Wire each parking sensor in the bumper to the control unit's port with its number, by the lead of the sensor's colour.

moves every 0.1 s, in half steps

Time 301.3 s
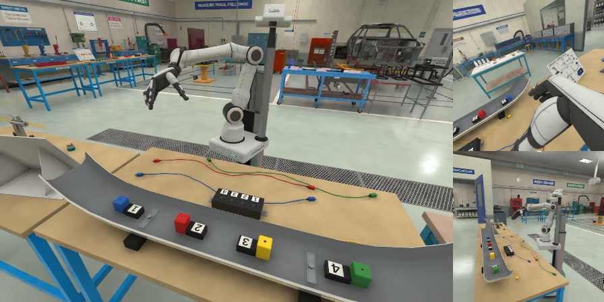C529 R434564490537565433411505456136t521485675i530648677m506649678r482650673l460647646e538520575

hold
Ri499500500m500498500
Ri497500500m500473498r500485502l500497502
Ri494500500m501437479r501441491l502469509
Ri493500499m502425446r502417458l509424494
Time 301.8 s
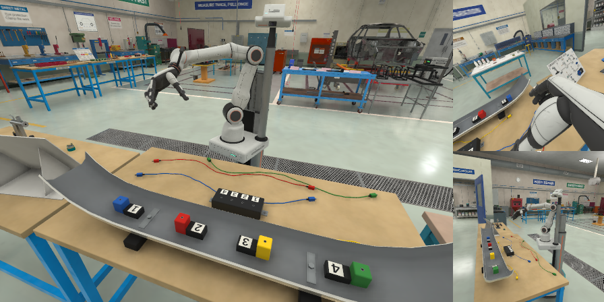C529 R434564490537565433411505456125t521485675i526648677m506613672r482622674l461636651e538520575

Rm503448440r503433425l510416453
Rm502480460r502472437l506450436
Rm501496486l501488454
Rm500499492l500502481
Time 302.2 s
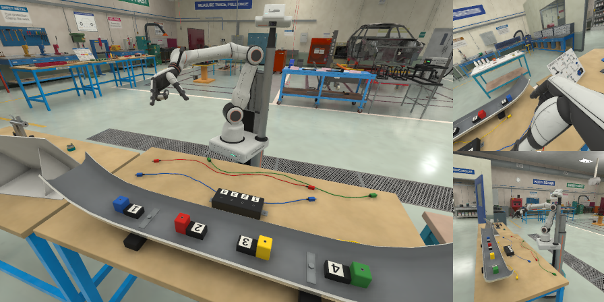C529 R434564490537565433411505456097t521484675i522643678m509562612r485557596l469554592e538520575

Rm500500493r500500497
R500496500m500500495l501501496
R500486500e500486500
R500470500e500470500
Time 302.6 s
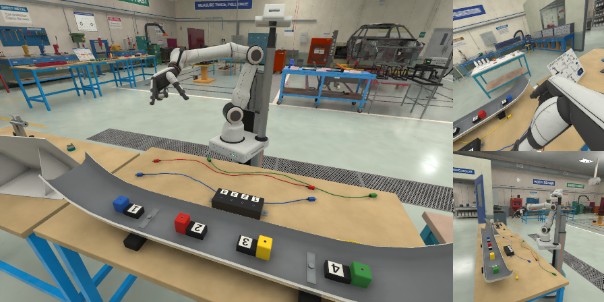C529 R434563490537565433411505456097t521484675i522643678m509562606r485557594l470555585e538519575

R499458502e500460500
R499450502e500458500
R500452500e500458500
R500454500e500458500
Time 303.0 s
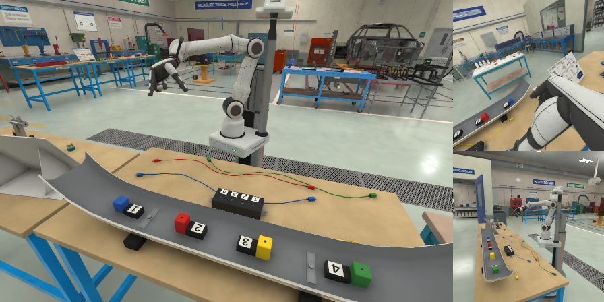C529 R433553490536565433411505456097t521484675i522643678m509562605r486557593l470555585e538510575

R500458500e500458500
R499460502e500458500
R500460500e500460500
R500460500e500462500
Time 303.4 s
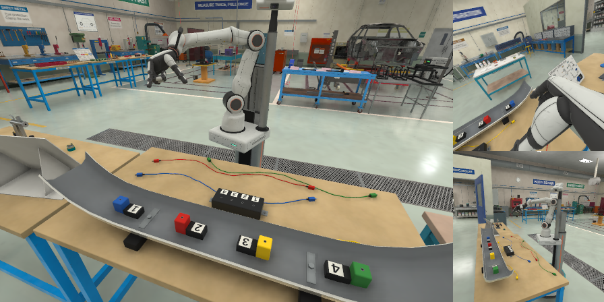C529 R433544490537565433411505456097t521484675i522643678m509562605r486557593l470555585e538501575

R502462501e500462500
R502462501e500460500
R500460500e500458500
R499464502e498458499
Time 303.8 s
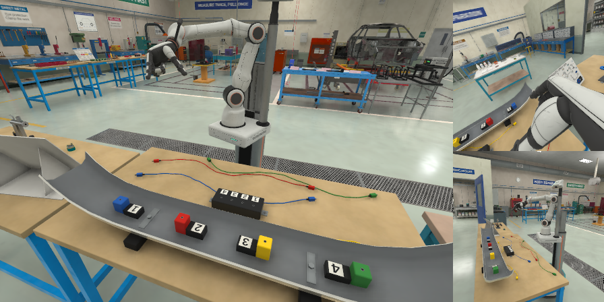C529 R434535490537565433411505456097t521484675i522643678m509562605r486557593l470555585e538492575

R499474502e498462499
Re500478500
hold
hold
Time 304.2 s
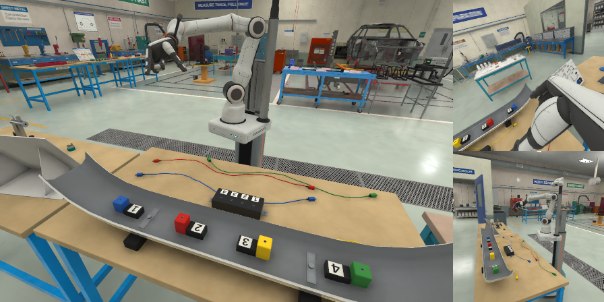C529 R434532490537565433411505456097t521484675i522643678m509562605r486557593l470555585e538487575

hold
hold
R500498500
B499504500
B496512500
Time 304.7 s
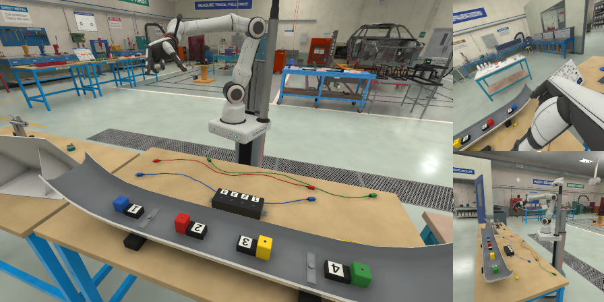C529 R434532490537565433411505456097t521484675i522643678m509562605r486557593l470555585e539487575

B493522500
B491530499
B489539499
B486546499
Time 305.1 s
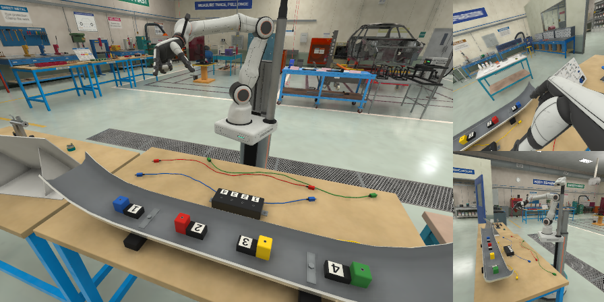C529 R445532486537564433411505456097t521484675i522643678m509562605r486557593l470555585e551487570

B484552500
B483556500
B482561499
B481564499
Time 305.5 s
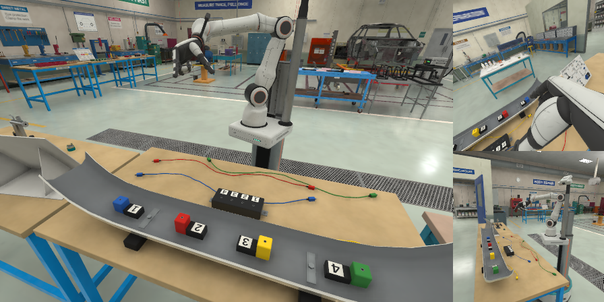C529 R469532476537565433410505456097t521484675i522643678m509562605r486557593l470555585e574487560

B481565499
B481565499
B481564499
B482562499
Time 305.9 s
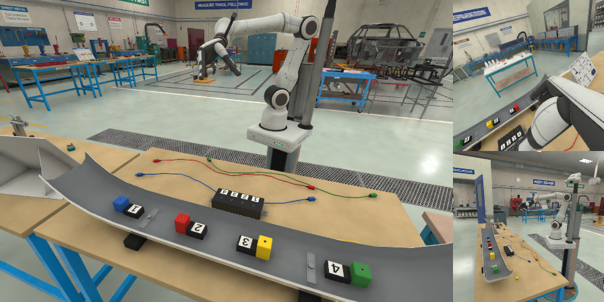C529 R497532465536565433410505456097t521484675i522643678m509562605r486557593l470555585e602487549

B483558499
B484552499
B486546500
B488540500
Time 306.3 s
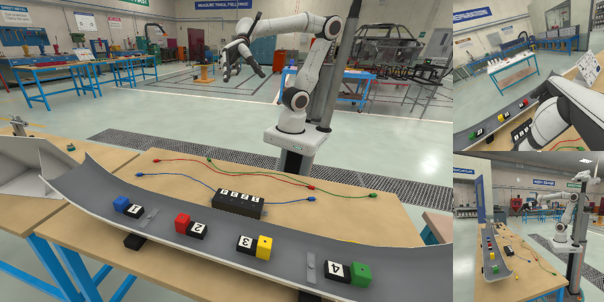C529 R520532455536565433410504456097t521484675i522643678m509562605r486557593l470555585e625487540

B491532499
B493523499
B496513500
hold
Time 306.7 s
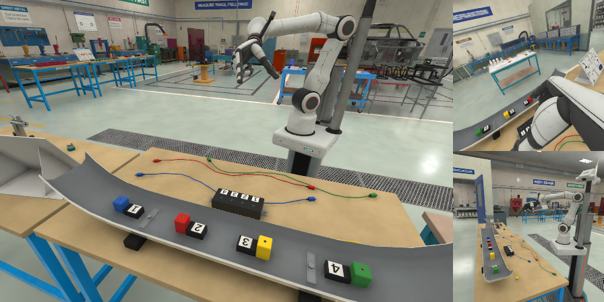C529 R530532451536565433410504457097t521484675i522643678m509562605r486557593l470555585e635487535

hold
hold
hold
R501500498i500501500
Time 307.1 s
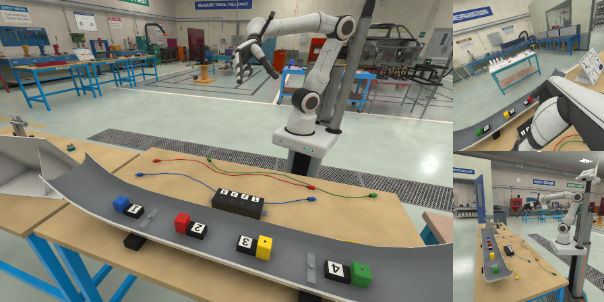C529 R529532451536565433410505456097t521484675i522643678m509562605r486557593l470555585e635487535

R498508489502500497500t500506501i500496500
R499520477505502493500t500511501i500490500
R519534462509506487500t500514501i500488500
R545544451514510483500t500513500i500489500
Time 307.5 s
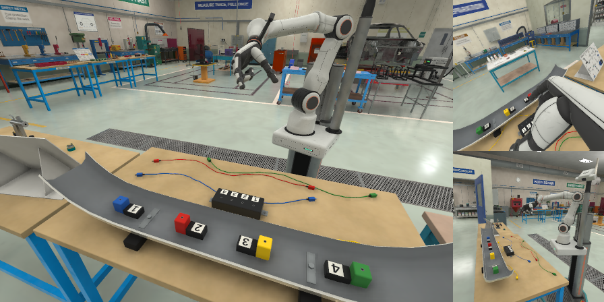C529 R531536446539565435410512458080t522496677i522633678m509562605r486557593l470555585e633487537

R555544450517510480500t500512500i500488500
R553542456518512481500t500512500i500489500
R548540460518512481500t500512500i500489500
R548540463518512481500t500511500i500488500
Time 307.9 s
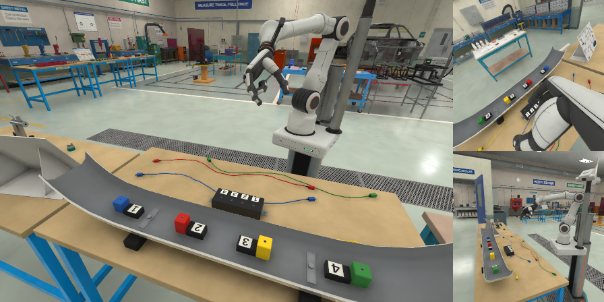C529 R543546437543568440410530469057t522512677i522618678m509562605r486557593l470555585e632487544

R550542464521512481500t500510500i500488500
R554542465522512479500t500510500i500488500
R557544467525514478500t500510500i500488500
R559544468525514478500t500510500i500488500
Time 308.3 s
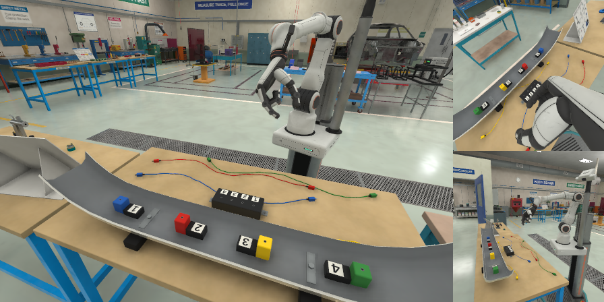C529 R556556430548571448413548485036t522525677i522602678m509562605r486557593l470555585e625486546

R558544470525514478500t500510500i500487500
R560546471528514478500t500510500i500488500
R560546474529514479500t500511500i500494500
R560546474528514481500t500511500i500496500
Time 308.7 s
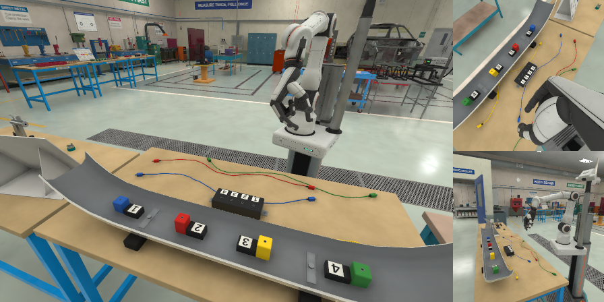C529 R567565425552573456420560503018t522536677i522589679m509562605r486557593l470555585e616484541

R559544476528514481500t500501499i500495499
R558542480528514481500t501509497i502486496m500500497r500501498l501500497
R560544481529514484500t500504500i499500500m500500501r500500501l501500500
R560544481529514484500t499501501i499505501m500500501r500500501
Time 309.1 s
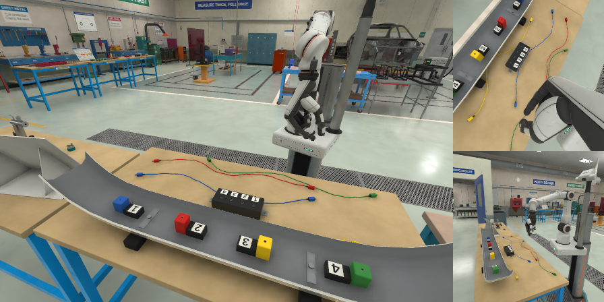C529 R583576420557575467431566530002t522547675i523579676m509562604r486557593l470555584e609483529

R560544481530514485500t499500502l500500501
R562546482530514485500t500505499i501495499m500500499r500500499l500500499
R563546483530514485500t500502500i500501500m500500499r500501500l501500500
R564546486532514486500m500500501r500500501l501500500
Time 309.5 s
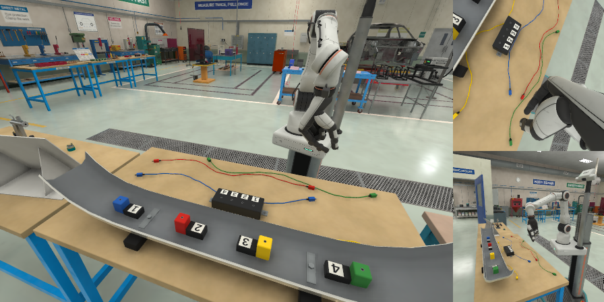C529 R597586417562576478442562553002t522549676i523582677m509562605r486557593l470555584e604485512

R565546487532512489500m500500501r500500501
R564546489531512490500t500499500
R565546492531514490500
R568548494531514490500
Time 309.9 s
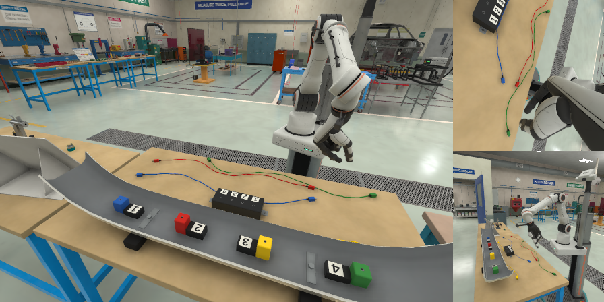C529 R611597415565576491452549573005t521547676i522585678m509562606r486557594l470555585e603490494

R571550496530514492500
R573550500532516493500
R575550504532516493500
R577550508532514493500
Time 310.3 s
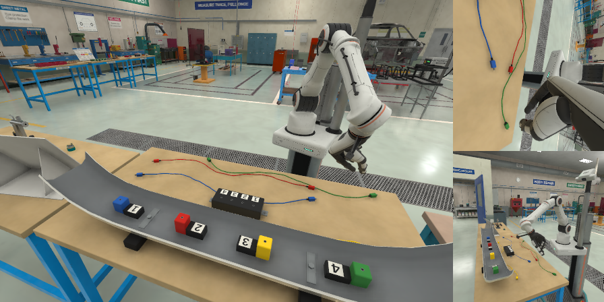C529 R628608415567574502463530588005t521547676i522585678m509562606r486557594l470555585e606499478

R579552509532514496500
R578554511531514498500
R569550510528514498500
R556544510523512499500
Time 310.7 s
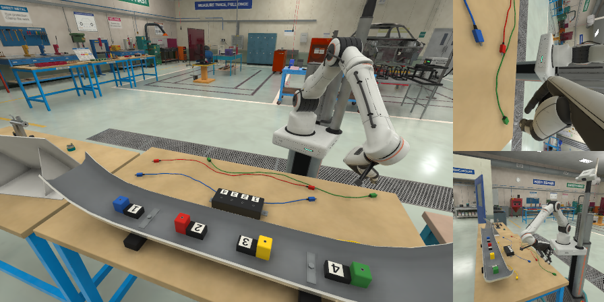C529 R645620417568572514473507596005t521547676i522585678m509562606r486557594l470555585e611511464

R536532508514508498500
R518516505507506497500
R506504502
R502502501
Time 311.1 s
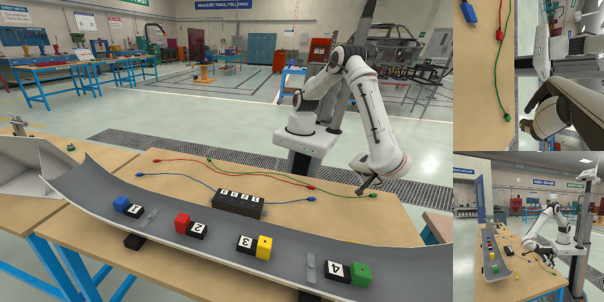C529 R650624419569571517477499597005t521547676i522585678m509562606r486557594l470555585e612516460

hold
hold
hold
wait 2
R498496506
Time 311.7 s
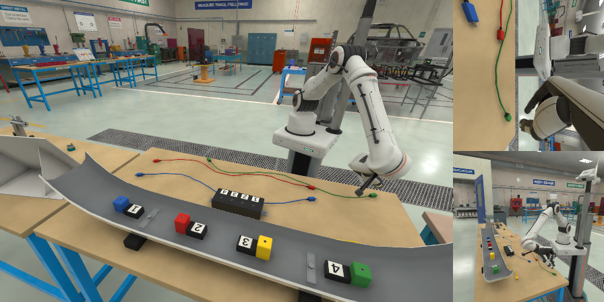C529 R650625418569571516477500597005t521547676i522585678m509562606r486557594l470555585e612516460

hold
hold
hold
R497532500500504500500
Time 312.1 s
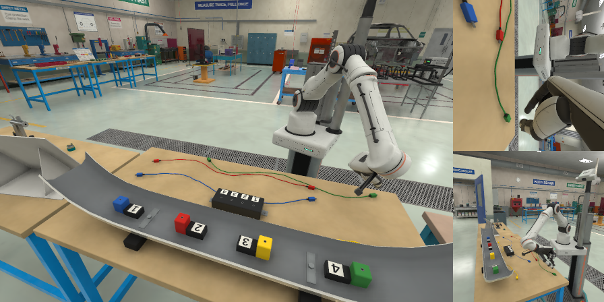C529 R650625419569571516477500597005t521547676i522585678m509562606r486557594l470555585e612515461

R497564500500506500500
R509566504
R521548508500504500500
R520528507
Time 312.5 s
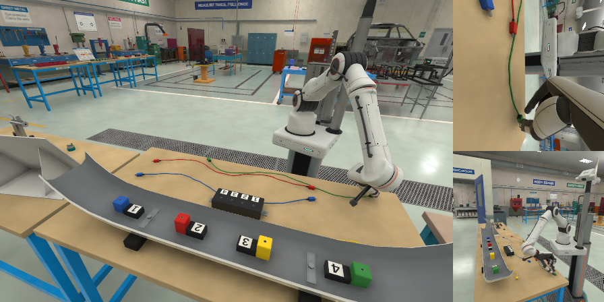C529 R653637419570570515480499598005t521547676i522585678m509562606r486557594l470555585e613521456

R507514505
R500508503
R500506503
hold
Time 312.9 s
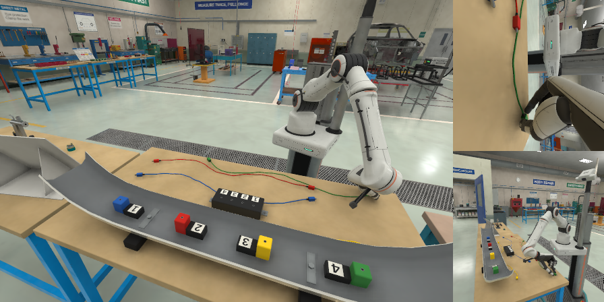C529 R654640419570570514481499598005t521547676i522585678m509562606r486557594l470555585e613522455

hold
Rt500505500i500497500
hold
R500502503t500505500i500496500
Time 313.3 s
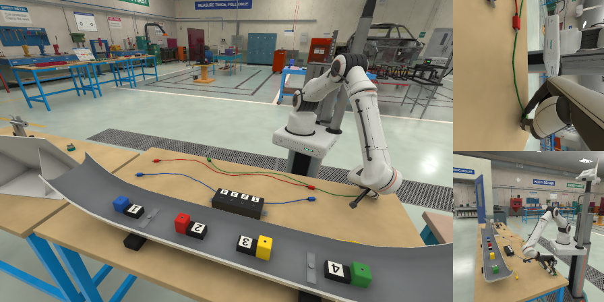C529 R653640419570570514481499598002t521550677i522585678m509562606r486557594l470555585e613522455

Rt500501500i500495500
Rt501503499i501496499m500500499r500500499
Rt502511496i502489496m500500496r500501496l500501497
Rt502517494i503483493m500499495r500500496l501500496
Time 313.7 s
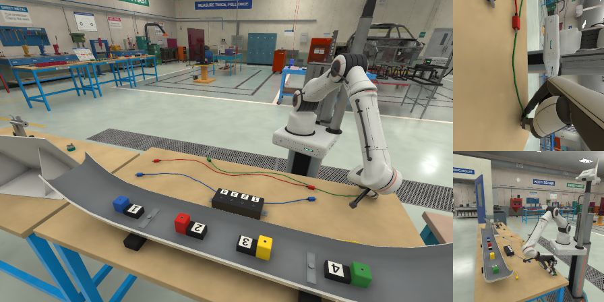C529 R654640419570570514481499598000t521552676i522583678m509562604r486557592l470556584e613523455

Rt502517494i503482493m500500495r500500496l501501496
Rm500500495r500500496l501501496
Rm500500496r500500496
Rm500500496r500501496l500501497
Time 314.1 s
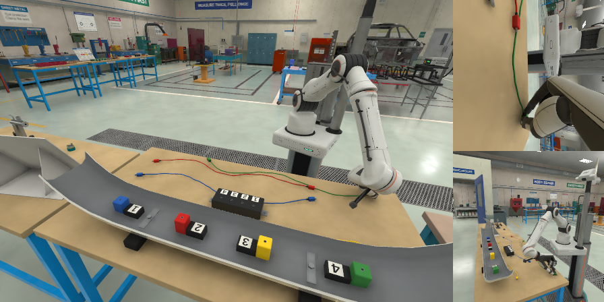C529 R654640419570570514481499598000t521553676i522583678m509562598r486557587l470557578e613523455

Rm500500496r500501496l500501497
Rm500500496r500501496l500501497
R497488500497500500500m500500496r500501496l500501497
R492462501492500501500m500500496l500501497
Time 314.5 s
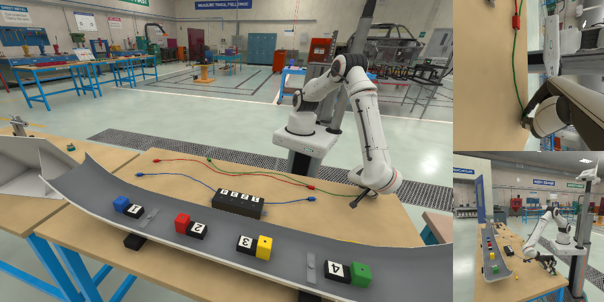C529 R654640419570570514481499598000t521553676i522583678m509562594r486558583l470558575e613522456

R480434501489502505500t501513496i502485495m500501496r499502498l500501498
R464416502488502506500t501511497i502487496
R453408501488500511500t501510497i502489496m500501498r499502499
R448408500486500517500t501512496i502487496
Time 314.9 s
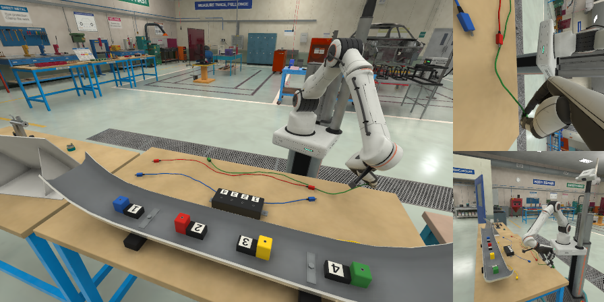C529 R646623418566575506482508598000t521552676i523582678m509564589r486560580l469559572e611508467

R446410501486500520500t502515495i502486495
R443410501485500521500t502516495i502484495
R443412501485500521500t502517494i503483494
R440412502484500523500
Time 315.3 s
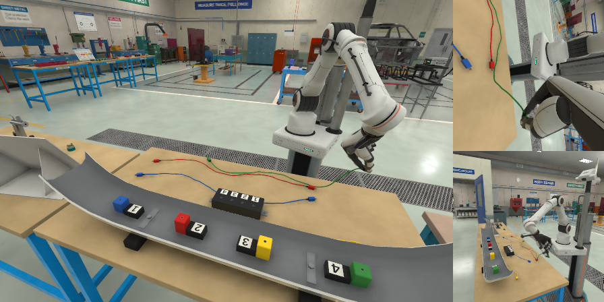C529 R635606417556583496481517597000t521553676i523582678m509564589r485561580l469559572e609496483

R438418501485502524500
R434420500487506525500
R427426500487508525500
R421436501487510525500
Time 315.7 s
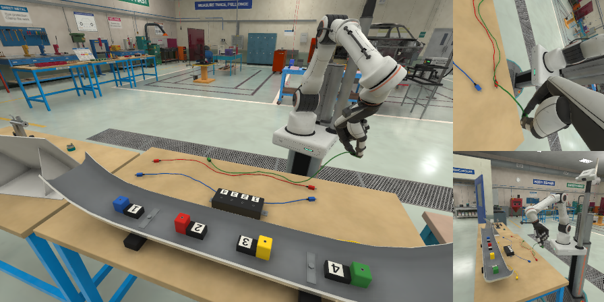C529 R618587416539591483481526595000t521553676i523582678m509564589r485561580l469559572e608489496

R415442499489512526500
R412450497493514527500
R409458494496514527500
R405466496497516525500
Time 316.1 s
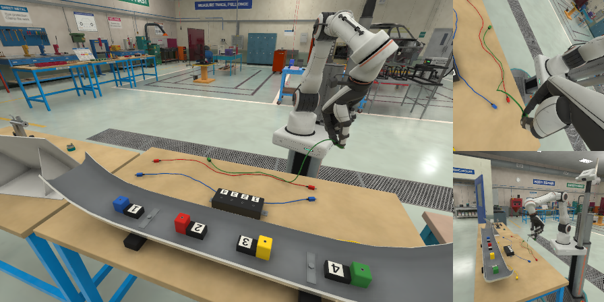C529 R598577415519595474485529594000t521553676i523582678m509564589r485561580l469559572e606487502

R405476496497518525500
R401482494499518526500
R401490494504518525500
R400498493504518525500
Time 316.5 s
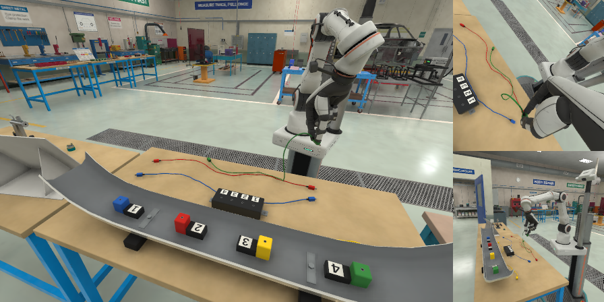C529 R576573413499596472492528596000t521553676i523582678m509564589r485561580l469559572e603488499

R400506493504518525500
R400514493507518525500
R405524492510516524500t503515496i502485495r500501499
R405536492513516524500t503517495i502483494
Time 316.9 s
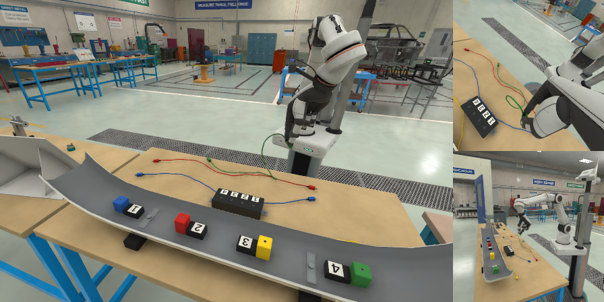C529 R554576411479596479500522598000t521553676i523582678m509564589r486561580l469559572e598493490

R413546492513514524500
R415554492514512522500
R421562493515510523500
R426572494517508522500
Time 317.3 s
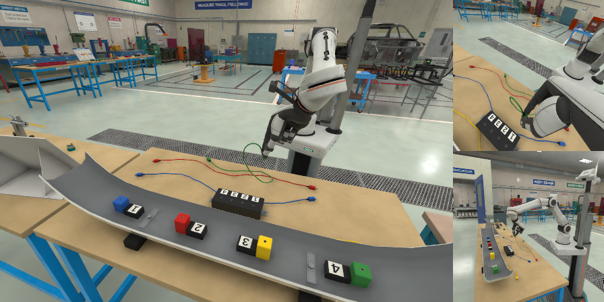C529 R534587409463592493507511599000t521553676i523582678m509564589r486561579l469559572e591503476

R434576493517506522500
R437580495517506522500
R439582496514504522500
R437584495514502522500
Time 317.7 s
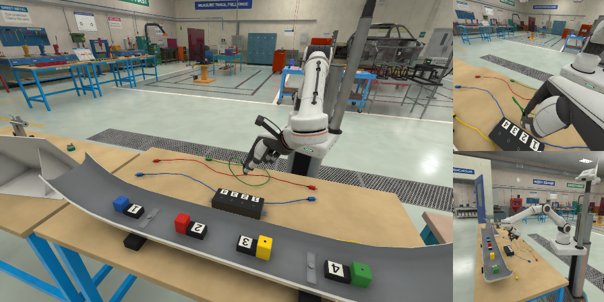C529 R519604407449586506511500599000t521553676i523582678m509564589r486561579l469559572e585518462

R443578497512502521500
R452570498509502519500
R466552500505500513500
R480530501503500510500
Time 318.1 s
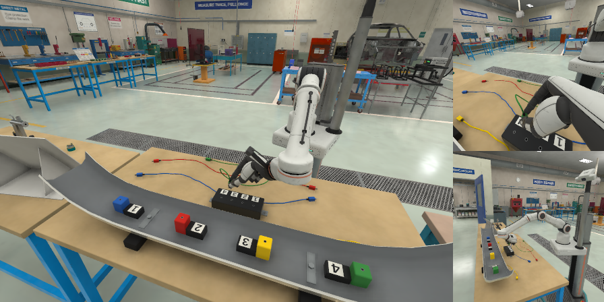C529 R508619407438577514514493599000t521553676i523582678m509564589r486561579l469559572e580535454

R490512500
R496504502t503514495i502486495
R499502504500498500500t502508497i501492497
Rt502507498i501494498
